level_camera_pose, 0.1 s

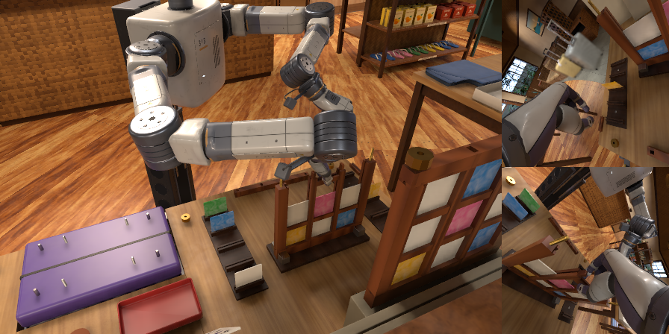R 150 490 610, 36 92 15, -35 -1 94, 3, tips 16 34 124, 16 59 125, 7 45 64, -10 42 57, -21 41 52. L 240 537 862, 22 96 17, -85 11 51, 3, tips 15 -34 124, 16 -60 125, 7 -44 74, -10 -40 66, -21 -39 59. Base. Camera 719, -2 60 80, 100 3 0
R538623402536592515465499594003t500500500i500500500m500500500r500500500l500500500 L560634465522596517415511551003t500500500i500500500m500500500r500500500l500500500 B500500500

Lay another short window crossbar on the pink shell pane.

R538633402536592515465499593000t500506498i500495499r500500499 Li499499500l500500499
